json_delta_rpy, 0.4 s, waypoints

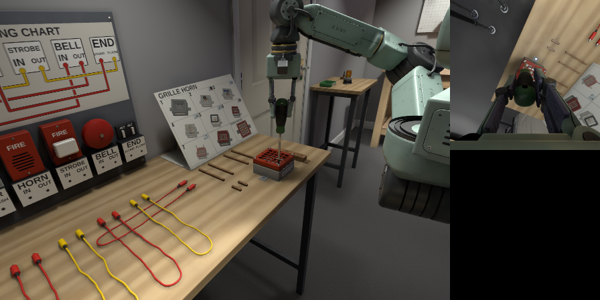R 582 -41 237, 0 0 -100, 78 63 0, 31. Base. Camera 131 483 449, 73 -52 -44, -60 -80 -6

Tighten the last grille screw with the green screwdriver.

{"arm": {"position": {"x": 0.3, "y": -2.4, "z": 0.7}, "rotation": {"roll": 0.0, "pitch": 0.0, "yaw": 54.2}, "grip": 0.18}, "base": {"forward": -0.1, "left": 0.3, "turn_left": 0.0}}
